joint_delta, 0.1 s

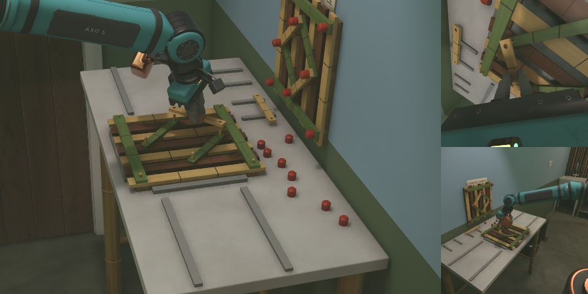R joints 8 17 92 13 55 -129, 881 -70 65, 31 15 -94, -85 -40 -34, 18. Camera 56 -1249 853, 52 68 -52, 81 -58 4

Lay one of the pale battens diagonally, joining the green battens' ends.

R500501504501495498482
